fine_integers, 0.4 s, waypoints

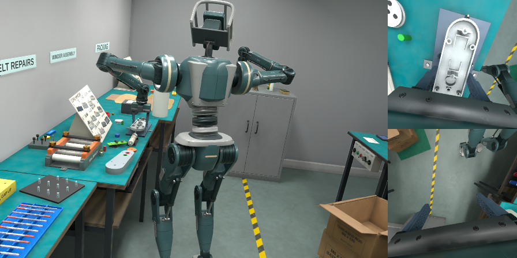R 308 -369 312, 0 0 -100, 0 100 0, 110. L 379 227 44, 0 0 -100, -41 -91 0, 69. Base. Camera -1493 722 644, 87 -40 -30, -38 -92 12
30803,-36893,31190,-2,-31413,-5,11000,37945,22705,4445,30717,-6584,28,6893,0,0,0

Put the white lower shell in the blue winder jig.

30817,-36898,31209,-1,-31413,-4,11000,37920,22703,3401,30718,-6579,29,6011,-17,2,4
